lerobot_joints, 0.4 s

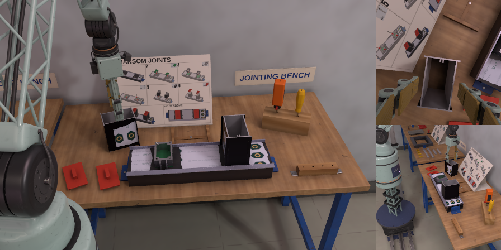R joints -34 41 119 0 21 -115, 579 376 176, 0 0 -100, -50 -86 0, 89. Torso joints 229. Base. Camera -130 -600 993, 60 52 -61, 64 -77 -3
{"j1.pos": -34.4, "j2.pos": 40.8, "j3.pos": 118.6, "j4.pos": -0.3, "j5.pos": 20.7, "j6.pos": -115.0, "grip.pos": 51, "t1.pos": 228.8, "forward.pos": 0.0, "left.pos": 0.0, "turn_left.pos": 0.0}

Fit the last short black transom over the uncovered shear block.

{"j1.pos": -34.5, "j2.pos": 44.6, "j3.pos": 119.0, "j4.pos": -0.4, "j5.pos": 16.3, "j6.pos": -114.8, "grip.pos": 51, "t1.pos": 228.8, "forward.pos": 0.0, "left.pos": -0.1, "turn_left.pos": 0.0}
